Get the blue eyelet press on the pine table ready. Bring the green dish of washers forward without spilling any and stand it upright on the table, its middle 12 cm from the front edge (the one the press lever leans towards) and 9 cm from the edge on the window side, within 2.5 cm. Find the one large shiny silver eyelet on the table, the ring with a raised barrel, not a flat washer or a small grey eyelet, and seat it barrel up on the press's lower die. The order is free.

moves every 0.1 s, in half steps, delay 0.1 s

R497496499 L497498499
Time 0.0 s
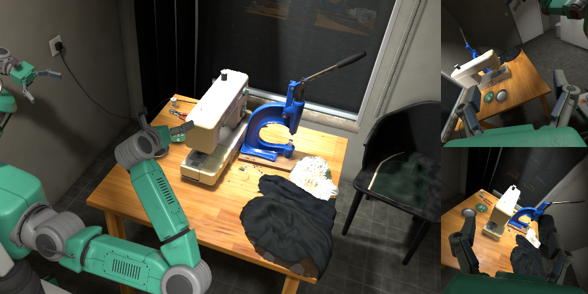C541 R474692486531532590593469479116e492728381 L357715560588526459454521414116e241678536

B500501498
B501504491
B502507483
B503511474
B504514465
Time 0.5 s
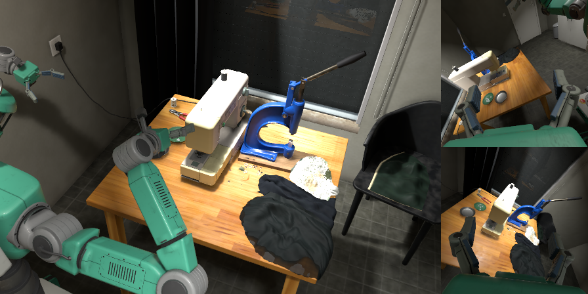C541 R475692481535532588592470474116e487727376 L361715560585527455450521416116e244678543

B505517457
B506520450
B507523443
B508526437
B509528432
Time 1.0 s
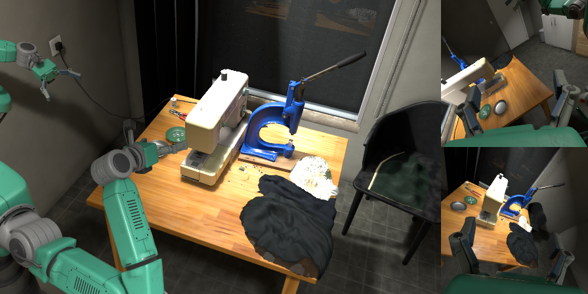C541 R472692461552532579585469457116e464727356 L376715562575527439434521428116e257678567

B510529427
B511530422
B511532419
B511533418
B511533418
